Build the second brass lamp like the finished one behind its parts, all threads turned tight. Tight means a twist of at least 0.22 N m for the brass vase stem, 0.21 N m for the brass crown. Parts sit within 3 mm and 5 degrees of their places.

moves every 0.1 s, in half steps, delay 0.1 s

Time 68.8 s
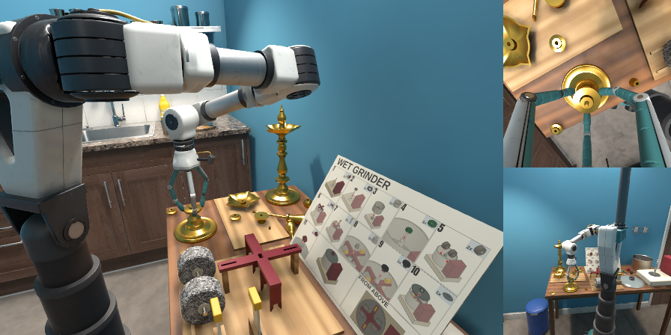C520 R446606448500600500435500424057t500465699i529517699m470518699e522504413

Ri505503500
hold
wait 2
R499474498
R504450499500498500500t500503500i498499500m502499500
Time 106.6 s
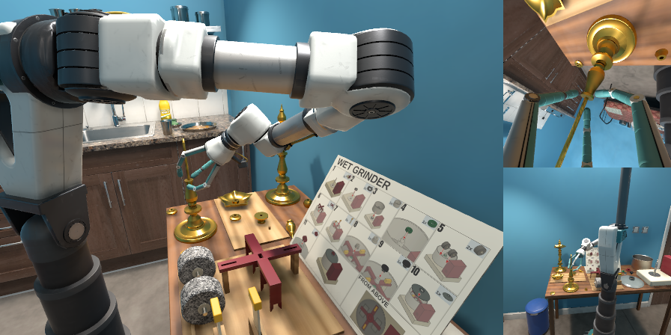C520 R445579447432566531457498410039t500473699i521513699m479512699e539504352

R491486505477500455500e500452594
R489488506479500453500i501500500
R488490504480500455500
R488492504480500455500t500503500i498499500m502499500
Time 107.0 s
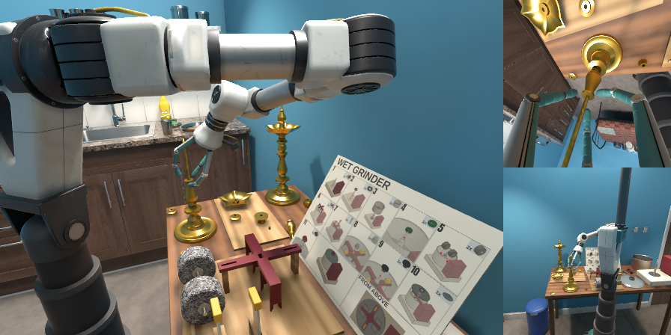C520 R446578448451584522456498410044t500471700i524514699m476514700e539497368

R488494504480500455500t500504499i496498499m504498499
R487498506480500455500t500512497i485491496m515491496
R485502504480500455500t500502500i498499500m502499500
R485506504479500458500t500507498i492495498m508495498
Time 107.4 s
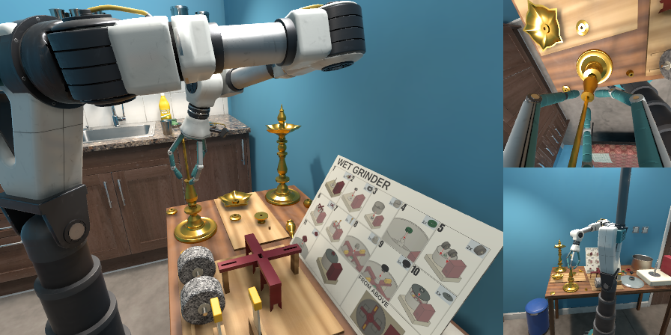C520 R446579448475596511456499410030t500478698i518511698m482510698e534488390

R487508503482500464500t500496501i505503502m494504502e445464604
R490508503488500471500i505503502
R493506501494500482500t500495502i506503502m493504502
Ri502501501
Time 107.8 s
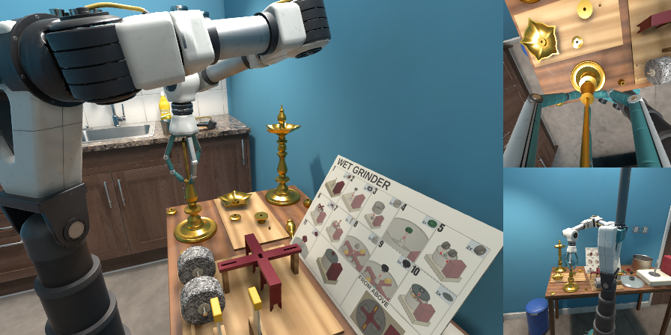C520 R445580448496600501456499410032t500477699i520512699m482511699e524482409

Rm499500500
Rt500501500i499499500
Ri499499499
hold
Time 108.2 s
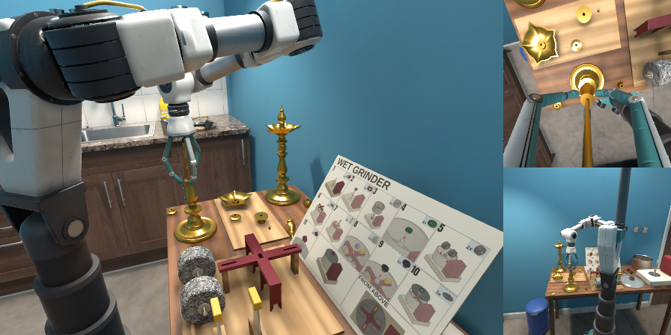C520 R445581448500600500456500410036t500476700i521512700m479512699e522481412

hold
R496498498500492500500
R498498497500478500500
R498498497500442500500
R498498497500402500500
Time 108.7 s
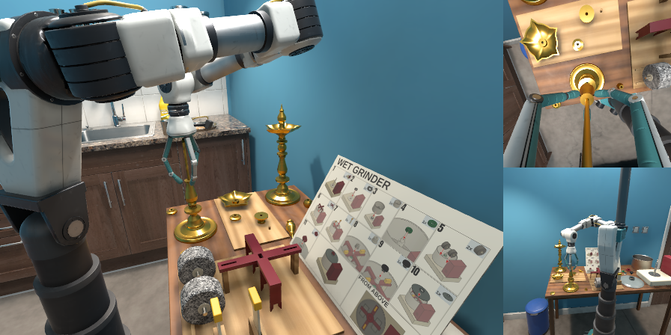C520 R445581448500600500462500407035t500476700i521512699m479512699e522481412

R497498500500374500500e500498497
R497498500500362500500
R497498500500358500500
R496498498500358500500
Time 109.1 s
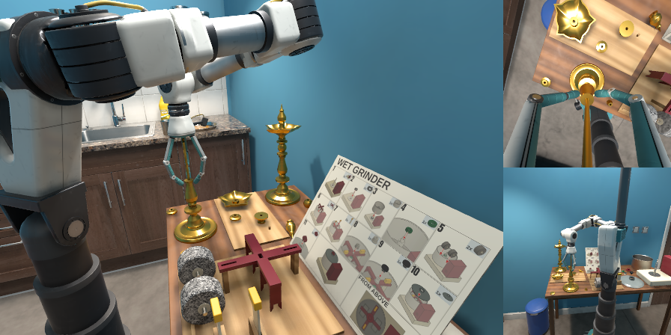C520 R445581448500600500531500405035t500476700i521512699m479512699e522481412

R497498500500358500500e502498496
R497498500502358499500
R497498500502358499500
R496498498500358500500
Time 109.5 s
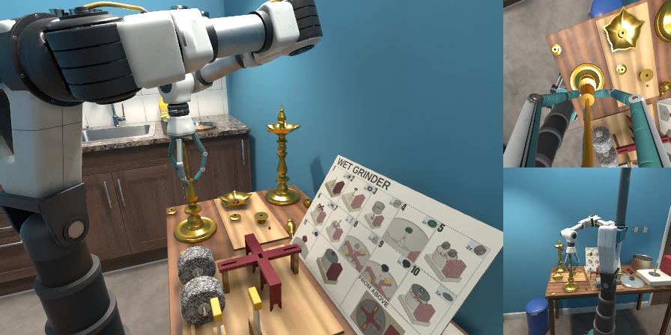C520 R445581448500600500591500458035t500476700i521512699m479512699e521481412

R499498498500358500500e508502491
R499498498500358500500
R499498498500358500500
R496500498500356500500e507502492
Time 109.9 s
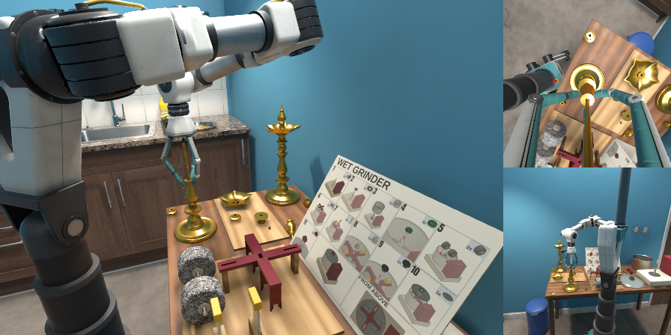C520 R445581448500600500593500538035t500476700i521512699m479512699e522481412

R497498500500356500500
R497498500500358500500
R497496500500358500500e505498493
R499498498500358500500
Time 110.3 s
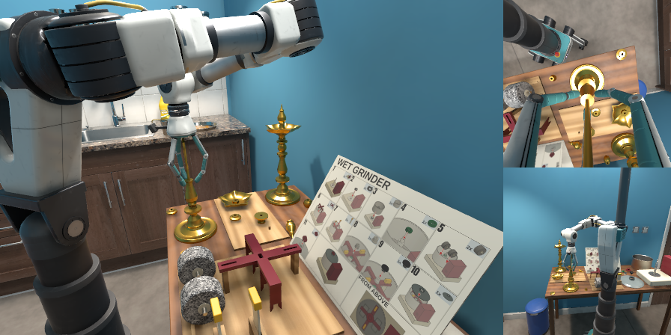C520 R445581448500600500535500594035t500476700i521512699m479512699e522482412

R499498498500358500500
R496500498500362500500t500503500i498499500m502499500e503500495
R497498500500380500500t500506500i496498500m504498500
R497498500500404500500m504498500
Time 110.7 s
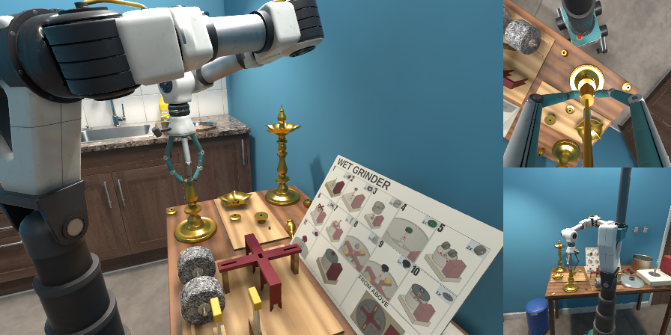C520 R445581448499600500456500590032t500478700i520511699m480511699e522481412

R496496498500442500500t500506500i496498500m504498500
R496498498500472500500t500501500i496498500m504497500
Ri496498500m501500500
Rt500504499i498499500m504498499
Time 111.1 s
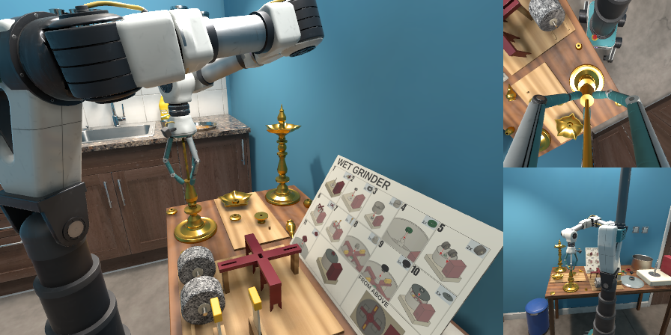C520 R445581448499600500429500570026t500481700i516509700m482510700e522481412

R497498500t500510497i493496497m509495497
Rt500513496i490494496m513493495
hold
R497498500502504499500t500511497
R497498500502526499500m511493496
R496498501500556500500
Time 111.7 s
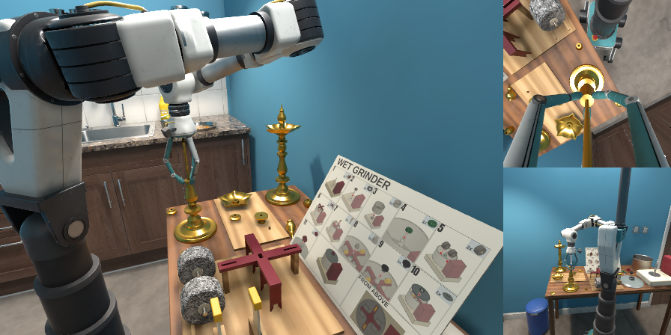C520 R445581448499600500429500570023t500483700i515509699m484510699e522481412

R496498501500590500500e502496496
R496498501499616498500m510491496
R497498502499630498500t500512497i488495496m511490496
R497498502499634498500t500510497i489497496m509490496
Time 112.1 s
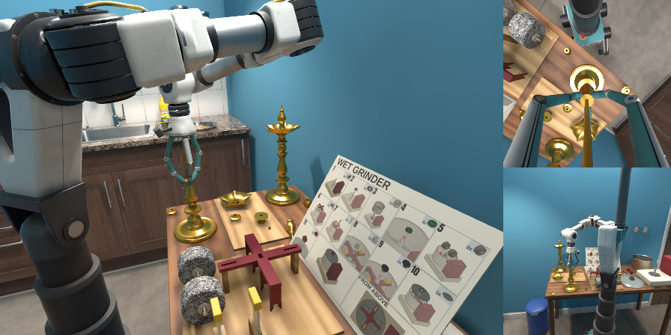C520 R445581448500600500465500594023t500483700i515507699m484511699e522481412

R498498501500636500500e507504492
R498498501500636500500t500512496i488496496m511490495
R500498500500638500500t500511497i490497497m510491496e505498491
R500498500499638498500t500512496i488496496m511490495
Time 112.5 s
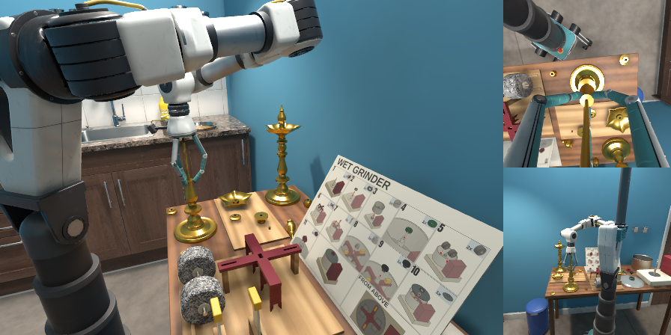C520 R445581448500600499541501591023t500482700i515508699m483510699e522481412

R500498500499638498500t500511497i490496497m510490496
R500498500499638498500t500512496i488495496m511490495e507498492
R500498500499638498500t500513496i487495496m513489495
R500498497499636498500t500511497i490497497m510490496
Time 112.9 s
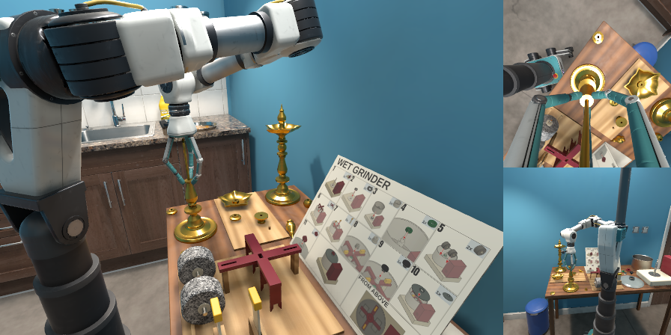C520 R445581448499600499594501535023t500483700i514508699m483510699e522482412

R500498497499636498500t500512496i489496496m512489495e504496492
R500498497499636498500t500510497i490496497m510490496
R499498496499638498500
R499498496499638498500t500512496i489496496m512489495
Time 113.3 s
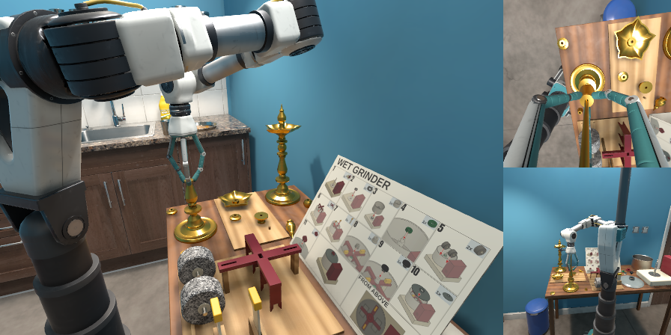C520 R446581448499600499591501458023t500483700i514508699m483510699e522481412

R499498496499638498500t500511497i490497497m510490496e505498493
R499498496499638498500i489496497m511490496
R496498495499638498500t500513496i488495496m513489495
R496498495499636498500t500511497i490496497m512490496e505502493
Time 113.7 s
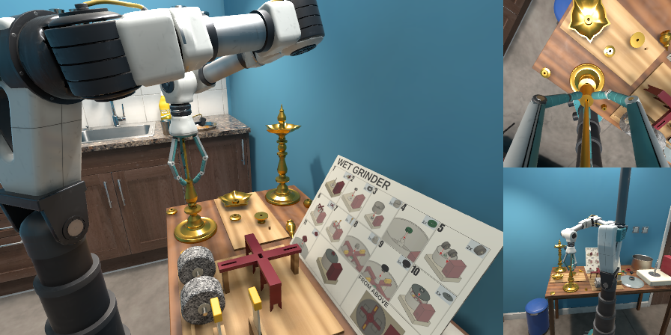C520 R446581448499600499533500406023t500483700i514508699m483509700e522481411

R496498495499636498500i491496497m511490496
R495498497499636498500t500512496i489496496m512489495e500496497
R495498497499638498500t500511497i491496497m511490496
R495498497500638500500
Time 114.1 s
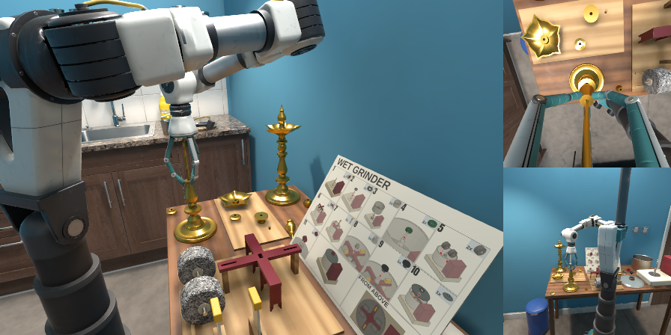C520 R446581448499600500456499410023t500483700i514508699m483509700e522481411

R495498497500638500500e503500495
R494498499499638498500t500513496i488495496m513488494
R494498499499638498500t500511496i491497497m511490495
R494498499499630498500t500511497e503502498
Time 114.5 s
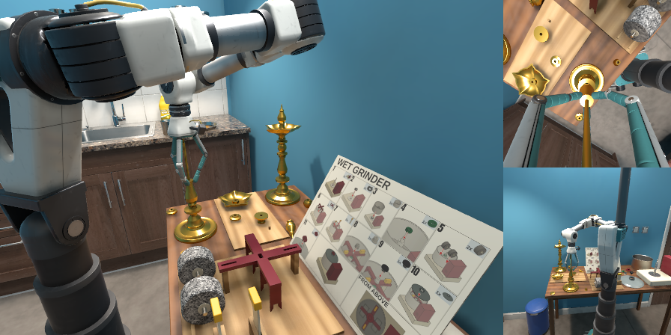C520 R446581448499600500405499468023t500483700i514508699m483509700e522480411

R494498499500592500500t500510497
R496498501500550500500
hold
R497498500
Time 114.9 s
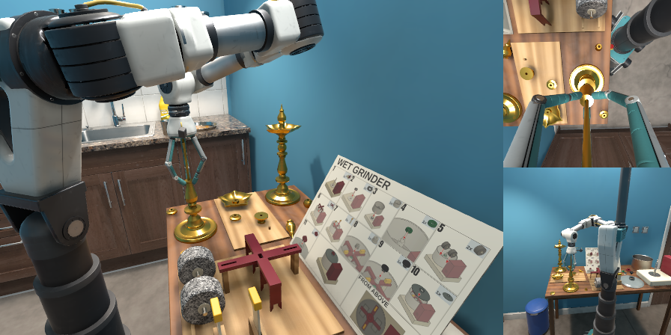C520 R445581448499600500404499526023t500483700i514508699m483509699e522481412

Rt500512496i489495496m512489495
Rt500513496i487494496m514488495
R496498501500496500500t500507498i494497498m507494497
R497496502500488500500t500499500i501500500m501500500
R495498504500462500500t500499500i501501500m499500500
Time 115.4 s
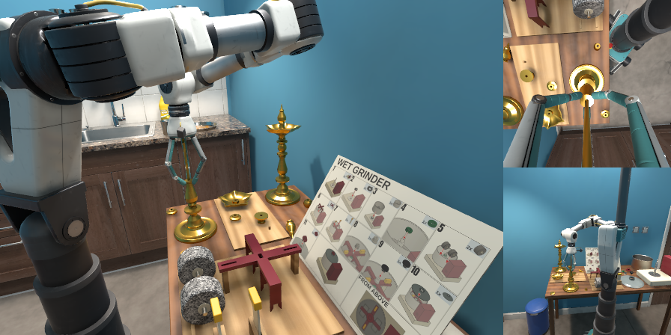C520 R446581448499600500404499528023t500483699i514508699m483509699e522481412

R497498502500424500500t500499500i501501500m498501500e502498496
R496498501500390500500t500499500i501501500m497501500
R497498500502372499500t500498500i502501500m497502500
R499498498502366499500t500497500i503501500e505500493
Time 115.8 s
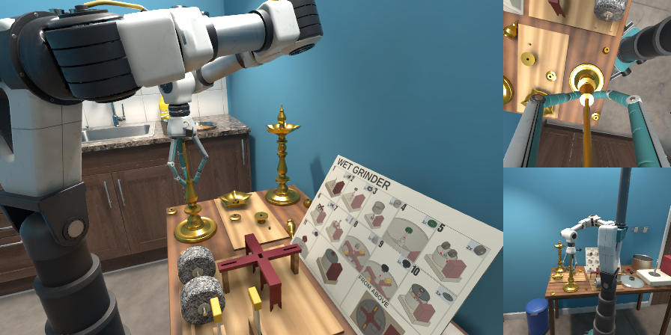C520 R445581448499600500400499493028t500480700i517510699m481510699e521480412

R499498498502364499500
R498498497500364500500t500498500i501501500
R496498498500364500500i501501500e505500493
R496498498500364500500
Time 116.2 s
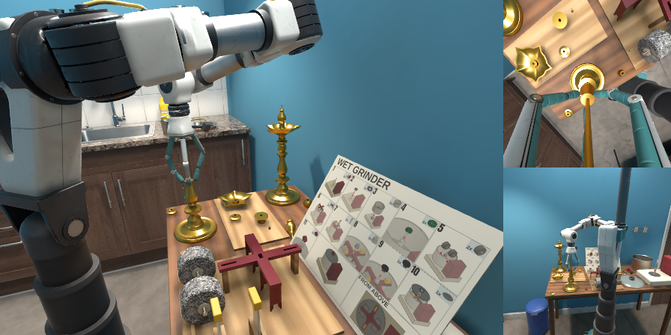C520 R445581448500600500434500425034t500477700i519511699m479512699e521480412

R497498500503364500500
R499498498503364500500e507502489
R499498498501364502500
R499498498500364500500
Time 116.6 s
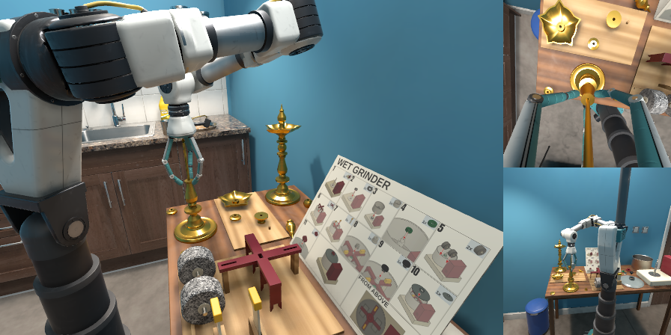C520 R445581448499600500507500400035t500476700i520512699m479512699e522481412

R497498500500364500500e503498495
R497498500502364499500
R496498498503364500500
R496498498502364499500
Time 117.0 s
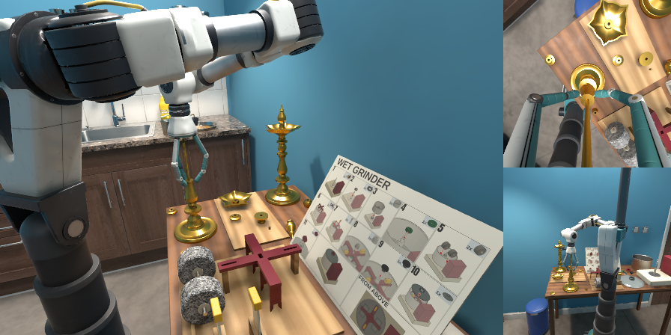C520 R445581448499600500575501434035t500476700i520512699m479512699e522480412

R498498497500364500500e505502493
R497498500500364500500
R497498500500364500500
R497498500501364502500e507504492
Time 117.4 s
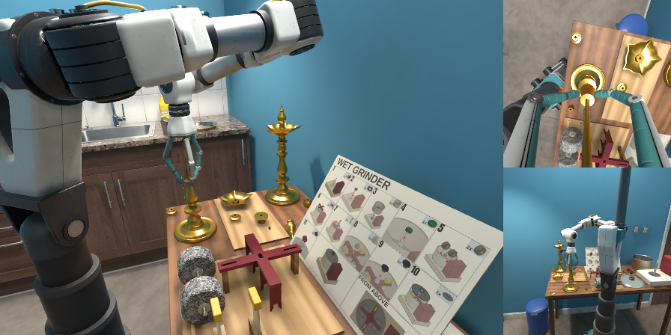C520 R445581448499600500600501507035t500476700i520512699m479512699e522481412

R499498498501364502500
R497498500501364502500
R496498498502362499500e500498497
R497498500502362499500
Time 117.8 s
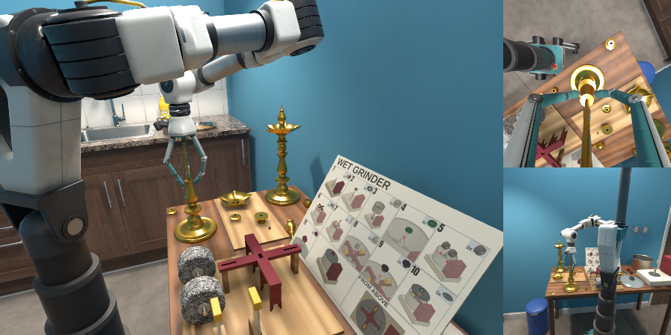C520 R445581448499600500565501576035t500476700i520512699m479512699e522481412

R497498500502364499500
R497496500500364500500e502498496
R499498498500364500500
R497498500500374500500t500506500i496498500m505498500
